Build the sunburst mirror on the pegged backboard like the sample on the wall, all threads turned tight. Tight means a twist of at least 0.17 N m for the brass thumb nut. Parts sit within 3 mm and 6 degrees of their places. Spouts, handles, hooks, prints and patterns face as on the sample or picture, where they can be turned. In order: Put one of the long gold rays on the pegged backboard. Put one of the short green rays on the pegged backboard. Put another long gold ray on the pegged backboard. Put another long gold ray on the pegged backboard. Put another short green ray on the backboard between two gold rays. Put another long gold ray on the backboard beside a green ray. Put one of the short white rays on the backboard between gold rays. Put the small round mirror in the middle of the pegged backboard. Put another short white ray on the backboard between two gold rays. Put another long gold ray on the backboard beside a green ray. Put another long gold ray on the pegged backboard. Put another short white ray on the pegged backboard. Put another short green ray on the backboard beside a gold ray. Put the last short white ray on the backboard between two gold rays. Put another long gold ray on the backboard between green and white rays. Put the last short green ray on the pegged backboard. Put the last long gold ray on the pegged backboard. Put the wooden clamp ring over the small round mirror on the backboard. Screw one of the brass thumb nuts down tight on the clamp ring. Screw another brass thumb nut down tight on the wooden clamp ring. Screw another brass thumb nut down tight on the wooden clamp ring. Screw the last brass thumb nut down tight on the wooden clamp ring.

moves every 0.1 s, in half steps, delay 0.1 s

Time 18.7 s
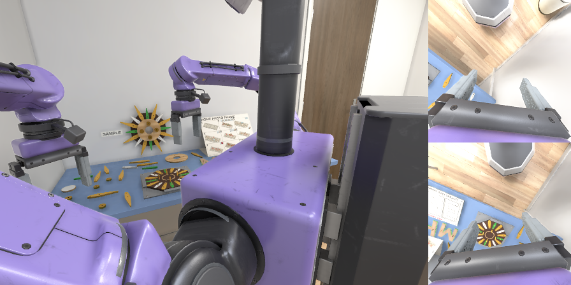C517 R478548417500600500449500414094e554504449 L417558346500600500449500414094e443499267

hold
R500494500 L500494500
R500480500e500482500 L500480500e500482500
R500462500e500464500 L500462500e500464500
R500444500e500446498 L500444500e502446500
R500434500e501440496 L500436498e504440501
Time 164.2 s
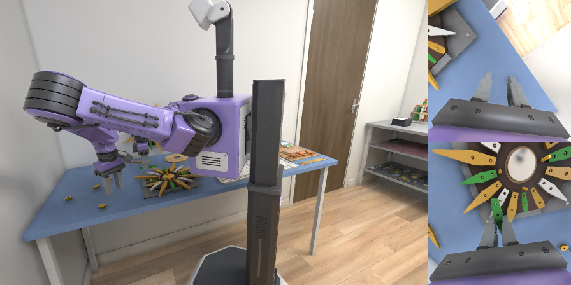C517 R417599468500600501536501407015e464530536 L399599420500600500466500406035e426507350

R521534435 L449520472498458500500e496508501
R512540464498496500500 L465530482498470502500
R503532486 L483532492
R501520496 L494524499500494502500
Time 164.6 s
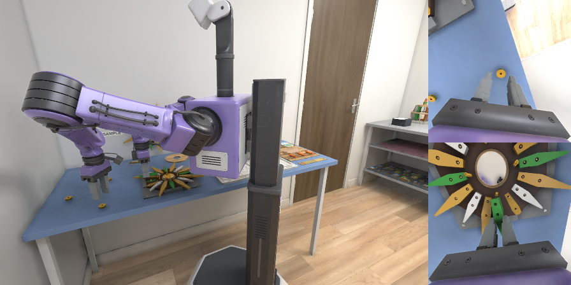C517 R420604460500600500539500408015e461533531 L392603416500600500484500401035e425508350

R500510500 L500512500
L500504500
hold
hold
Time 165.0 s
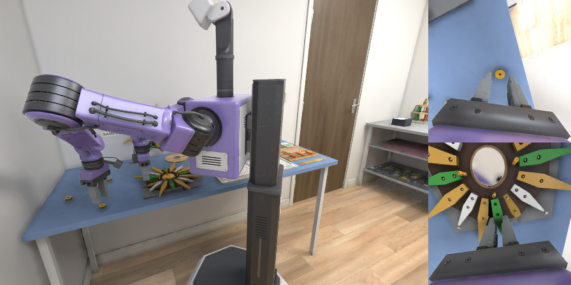C517 R420606459500600500539500408015e461533531 L392605416499600499486499401035e425509351

R498502500 L500510500
R498506498500498500500 L500520498
R498510498 L500532498
R500512498 L500536498
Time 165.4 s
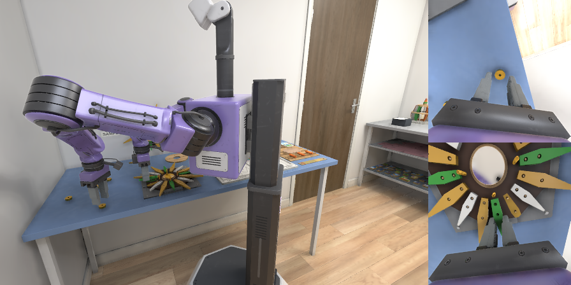C517 R420607459500600500540500408015e461534530 L392607415500600499486499401035e424510351

R500514500 L500534500
R500514500 L500526500
L500516500
R500506500
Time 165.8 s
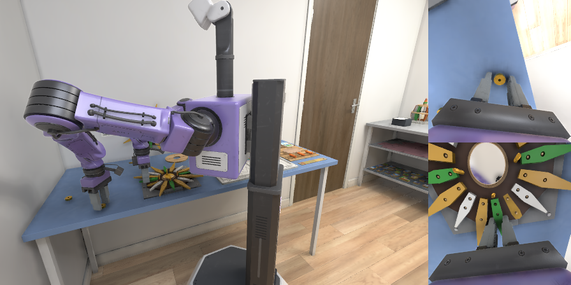C517 R419609459500600500540500408015e461535530 L392612415500600499485499401035e423511353

hold
hold
L502500500500500500465
hold
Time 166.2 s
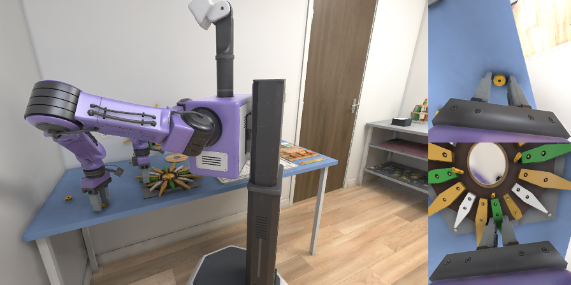C517 R419609459500600500540500408015e461535530 L392613415499600499485499401023e423511353

L500500500
hold
L500492500e502504492
L500474500
L500458500
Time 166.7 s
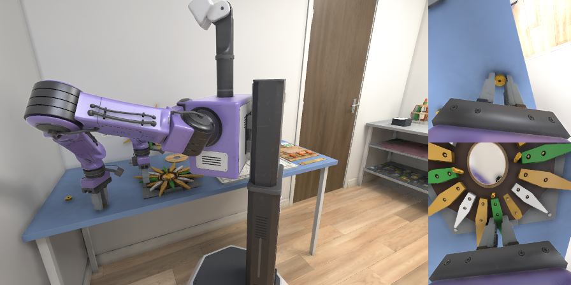C517 R419609459500600500540500408015e461535530 L392612415499600499485499401023e423512352

L500448500
L500454500
hold
L500488500
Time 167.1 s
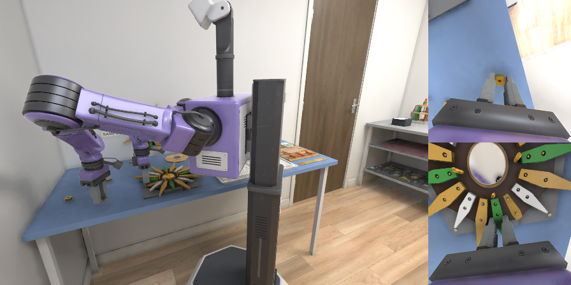C517 R419609459500600500540500408015e461535530 L392604415499600500485499401023e425509350

hold
hold
R500502500500500500510
R500502500500500500506e502508502
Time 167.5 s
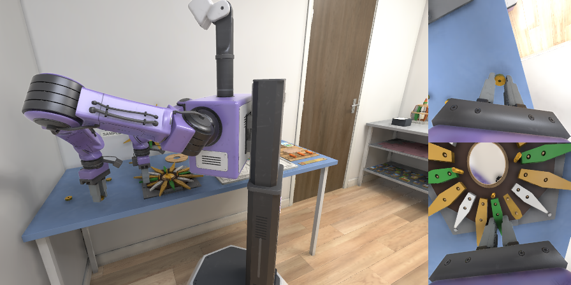C517 R420609459500600500540500408025e461535530 L392604415499600499485499401023e425508350

R500498500
R500486500
R499468504
R488446524500502502500
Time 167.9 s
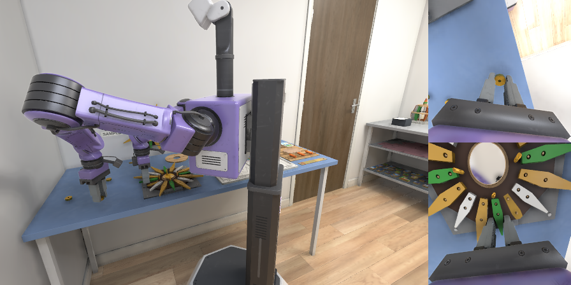C517 R419608459500600500540500408021e461535530 L392604415499600499485499401023e425508350

R476438550502504500508e517470533
R460450585502506500500e525480545
R450472610504508501500e531494552
R443492624504508501500e533502553
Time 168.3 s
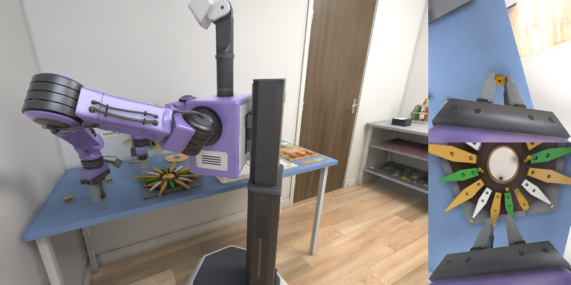C517 R414600470499600501538501407029e464531536 L392604415499600499485499401023e425508350

R439498630504508501500e530504546
R439500630504508501500e529508542
R439500630504508501500e525512534
R439500630503508503500
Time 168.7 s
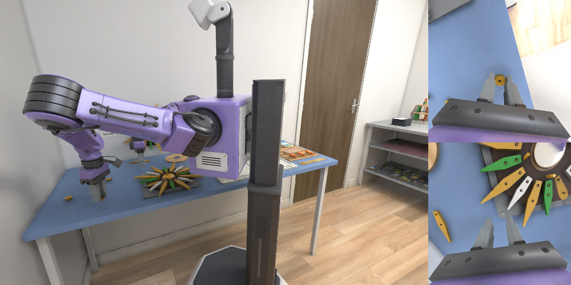C517 R405599491499600502533503406029e469532543 L392604415499600500485499401023e425509350

R437500631503508503500
R439502632504508501500
R440502628504508501500e503510505
R443508624504508501500e500514498
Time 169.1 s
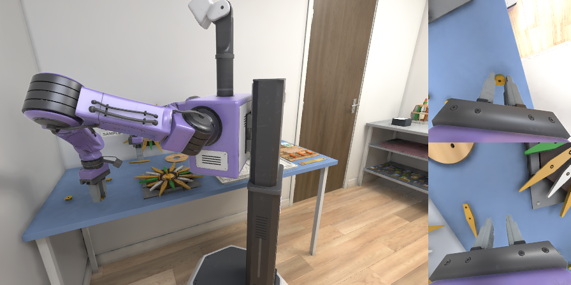C517 R395599512499600504529504404029e471533546 L392604415499600499485499401023e425508350

R448516611503508503500e494522492
R463526580e490520490
R479534545e494522490 Le500502498
R493530515
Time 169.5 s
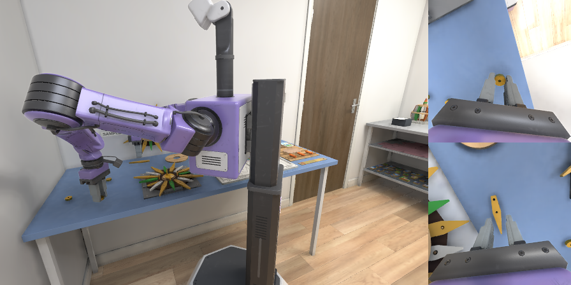C517 R388603527498600505526505403029e470536544 L392604415499600499485499401023e425508350

R497520503502500500500
R498508500
hold
hold
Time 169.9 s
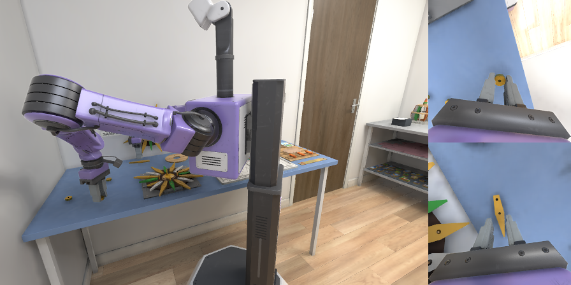C517 R388606528498600506526506404029e469538544 L392604415499600500485499401023e425509350

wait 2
R500508498
R498518498
R498530498
R498536500
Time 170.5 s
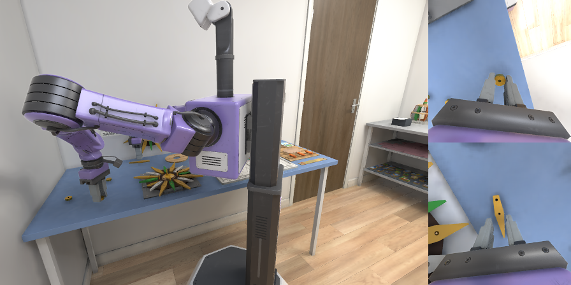C517 R388607527498600506526506404029e469539543 L392604415499600499485499401023e425509350

R500534500
R502528500
hold
R500506502
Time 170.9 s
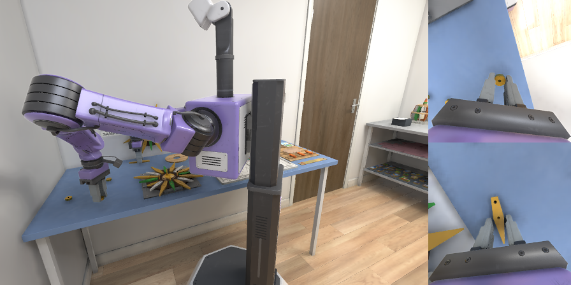C517 R387613527498600506526506404029e469541543 L392604415499600499485499401023e425509350

hold
R500500502500502500471
R500500500
hold
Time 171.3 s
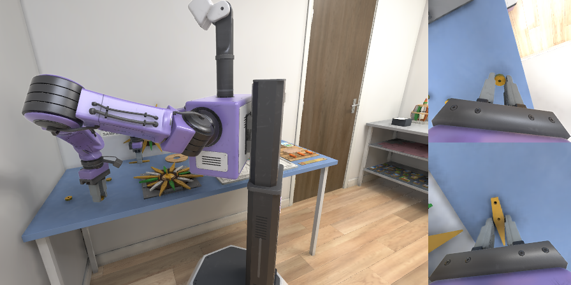C517 R387613528498600506525506403021e469541543 L392604415499600499485499401023e425509350

hold
R500498500
R500484498
R500466498e503490505
R500452498
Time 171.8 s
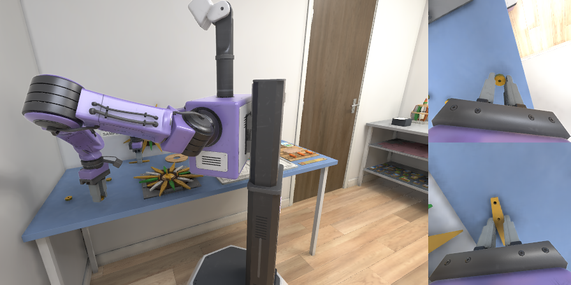C517 R387612528498600506525506403021e469540543 L392604415499600499485499401023e425509350

R503448497
R503464497
R500478498
hold
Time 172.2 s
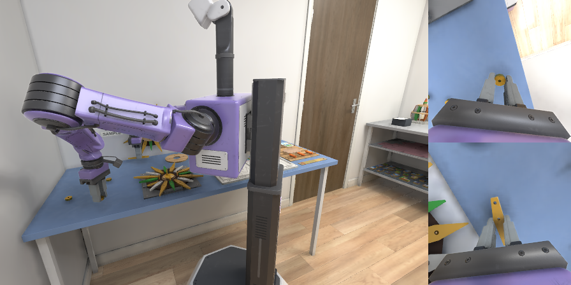C517 R388605527498600506525506403021e469537544 L392604415499600499485499401023e425508350

hold
R500500500
hold
R502492498500498500500
R503478497500496500500
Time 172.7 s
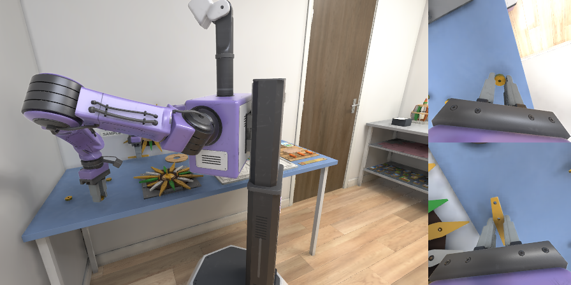C517 R388604527498600506525506403021e469537544 L392604415499600499485499401023e425508350

R512468476500490500500
R527470445498486500500e508484512
R543482411498480500500e509492512
R554490389496478499500
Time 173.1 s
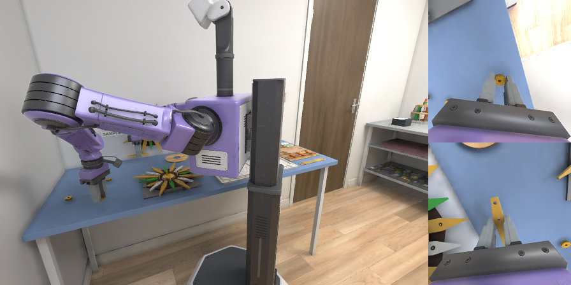C517 R391600520498600505531506405021e471534546 L392604415499600499485499401023e425509350

R561496379497476497500 L500498500
R564498375497476497500
R564500373497476497500e489496487
R562500373497476497500e488496483
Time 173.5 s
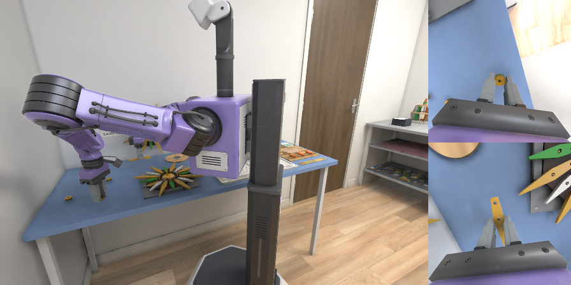C517 R400599501498600504544504410021e470532545 L392604415499600499485499401023e425509350

R562502373497476497500e481500475
R562500375497476497500e478498470
R564500375498476498500e474500463
R564500375498476498500
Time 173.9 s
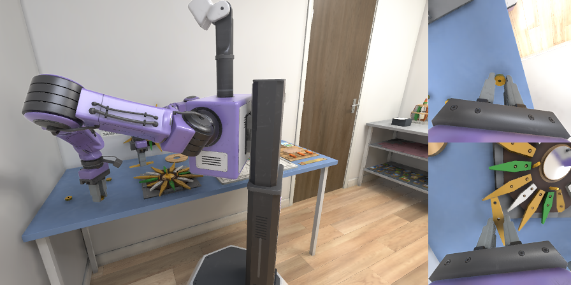C517 R410599480498600502555503417021e467532541 L392604415499600499485499401023e425509350

R564500373496476499500
R562500375496476499500
R557506384496476499500e470506444
R550520399498478498500
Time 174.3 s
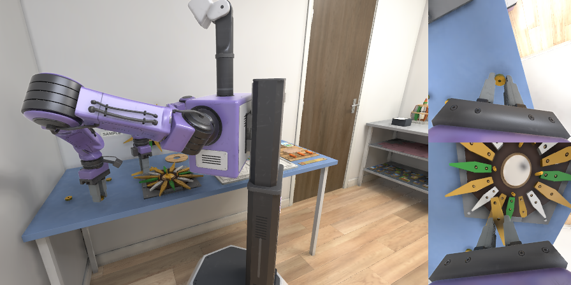C517 R420599460499600501566501425021e462531532 L392604415499600499485499401023e425508350

R537532427498484498500
R522538458
R510532484
R502522498
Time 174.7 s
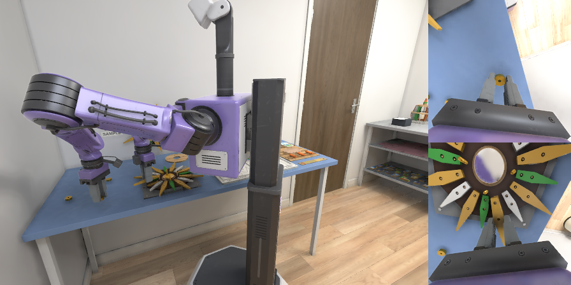C517 R425605450500600500571500430021e459535526 L392604415499600499485499401023e425508350

R500510500
hold
hold
hold
R500504500499500504500
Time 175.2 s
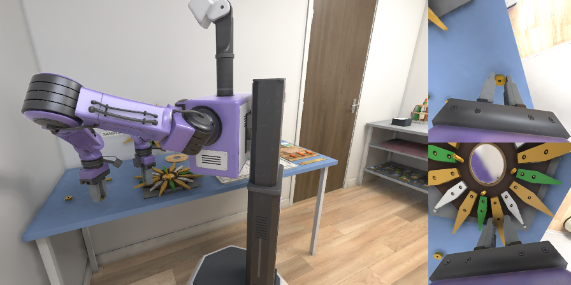C517 R425606450500600500571500430021e459536526 L392604415499600499485499401023e425508350

R498508500499498506500
R500512500501498506500
R500512500e502516502
R500514500500500502500e502514502
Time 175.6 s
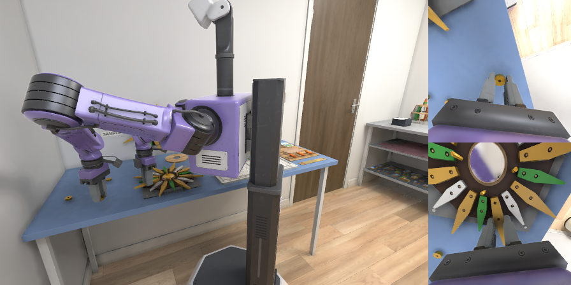C517 R425607450497600500572502431021e459536526 L392604415499600499485499401023e425508350

R500516500e502516502
hold
hold
hold
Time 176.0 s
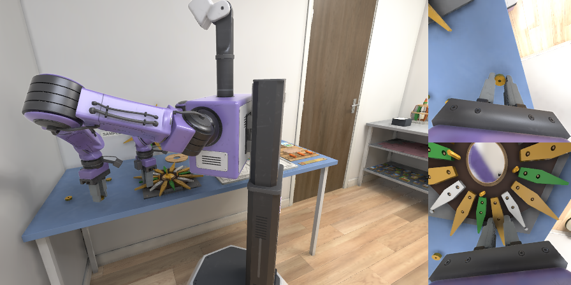C517 R425609450497600500572502430021e459538526 L392604415499600500485499401023e425509350

R500506500
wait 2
R500506500500500502510
R500506500500500502505
hold
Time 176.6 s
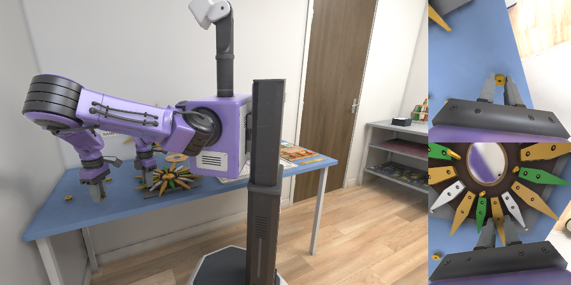C517 R425609450497600500572502430030e459538526 L392604415499600499485499401023e425509350

hold
R500494500
R500478500
R501458515500506500500
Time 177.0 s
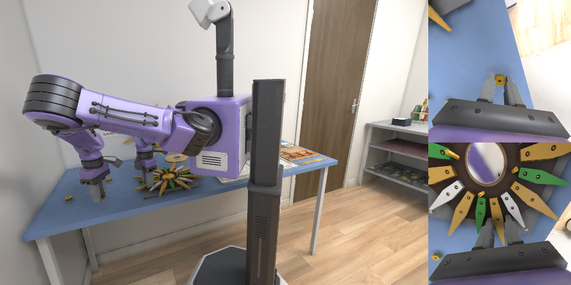C517 R425609450497600500572502430026e459537526 L392604415499600499485499401023e425509350

R506440536500518500500e515460534
R511442570498532500500e530462564
R516462598498542498500e545466582
R518482619498546498536e557478593
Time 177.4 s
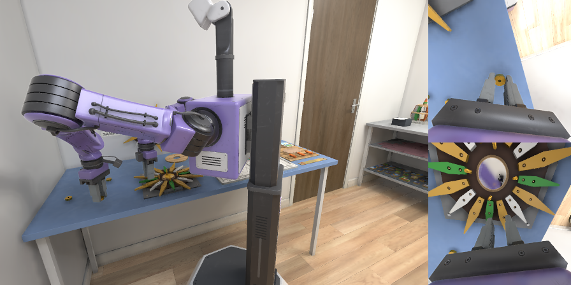C517 R426600461497600500559502419027e463531534 L392604415499600500485499401023e425508350

R520496628500548498500e566484595
R519498632500550498500e572488590
R519500632500550498500e580488588
R521502632500550498500e584492581
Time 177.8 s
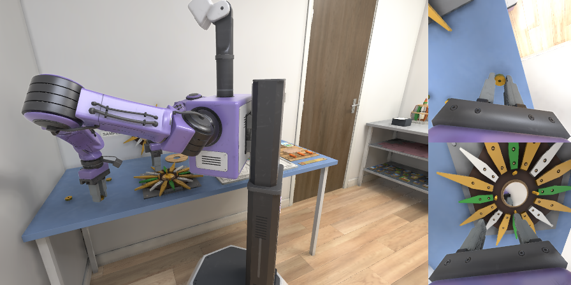C517 R429599480497600500538501408062e474529550 L392604415499600499485499401023e425508350

R521502632500550498500e589498576
R519500632501550496500e593498571
R519500632500550498500e593498560
R519500632500550498500e593498552
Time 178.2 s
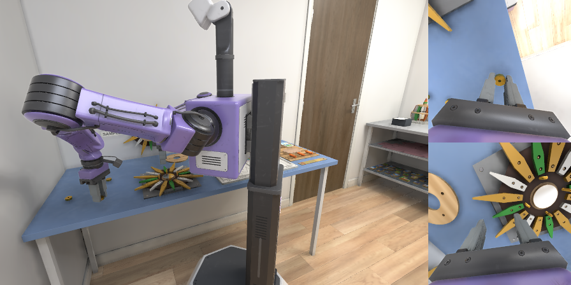C517 R432599501498600500511500401062e489528561 L392604415499600500485499401023e425509350

R519502632500548498500e592502546
R518504627500548498500e590506539
R517512623500548498500e581510531
R514522600500540498500
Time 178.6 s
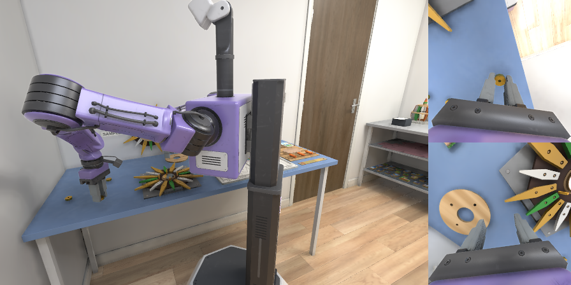C517 R435600521499600500484500401062e504529568 L392604415499600500485499401023e425509350

R508532563500526498500
R506534528500512500500
R502526509500504500500
hold
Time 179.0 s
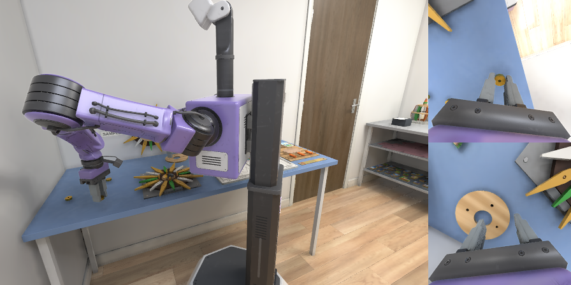C517 R436605530500600500473500404062e508531569 L392604415499600499485499401023e425509350

R500504498
R500502498
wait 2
R500500500
hold
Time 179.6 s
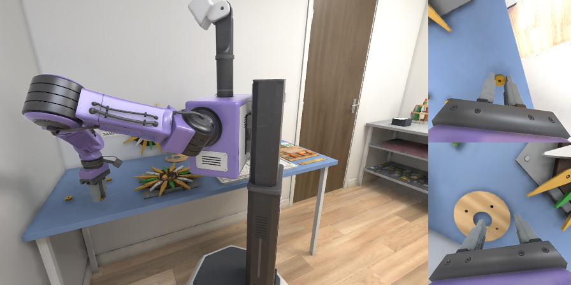C517 R436606530500600500473500404062e508531569 L392604415499600499485499401023e425509350

hold
R498510500
R498520500
R498532500
R498536500
R498532500
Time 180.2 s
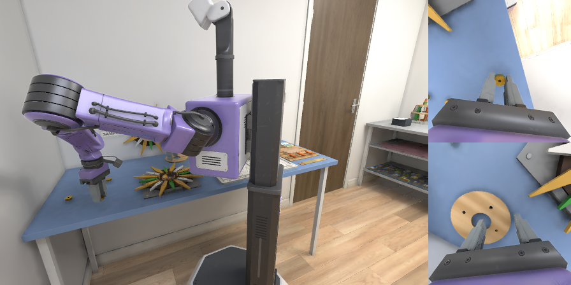C517 R436610529500600500473500404062e507532569 L392604415499600499485499401023e425509350

R500526500
hold
R500508500
hold
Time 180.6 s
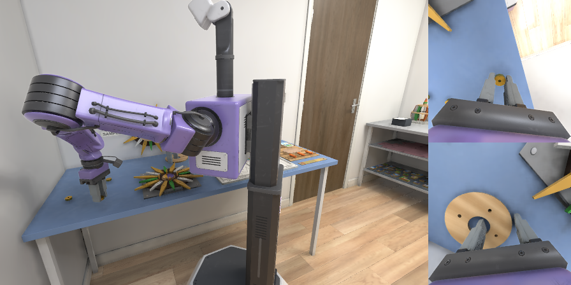C517 R436613529500600500473500404062e506533569 L392604415499600499485499401023e425509350

hold
hold
R500498500500500500460
R500498500500500500460
R500498500500500500460
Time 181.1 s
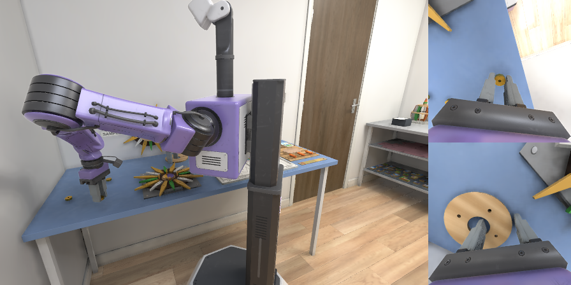C517 R436613529500600500473500404049e506533569 L392604415499600499485499401023e425509350

R500500500500500500490
R500490500500500500490
R500474500500500500490
R500458500e508490502
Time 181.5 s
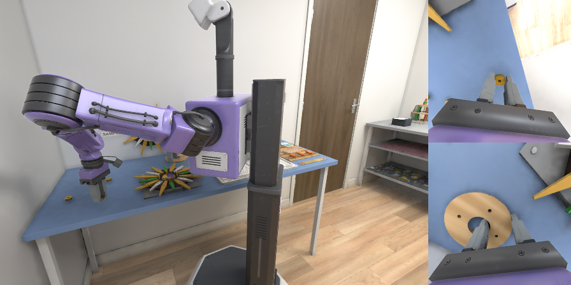C517 R436611529499600500473500404049e506533569 L392604415499600499485499401023e425509350

R500448500e510486502
R502454500e510490502
hold
hold
